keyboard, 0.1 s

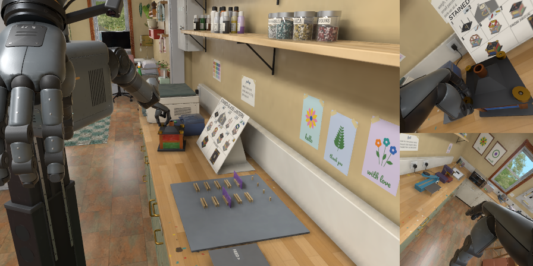R -161 130 333, -1 100 0, 19 1 -98, 96, tips 17 -13 122, 29 106 123, 6 107 125, -18 107 121. L -209 538 1737, -2 100 1, -91 -1 -41, 15, tips 15 -28 124, 24 -57 124, 6 -60 124, -14 -43 56. Base. Camera 660, 0 32 95, 100 0 0

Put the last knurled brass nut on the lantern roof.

L> e3 x13 thumb 0 7 2 index 0 -3 1 middle 0 -4 1
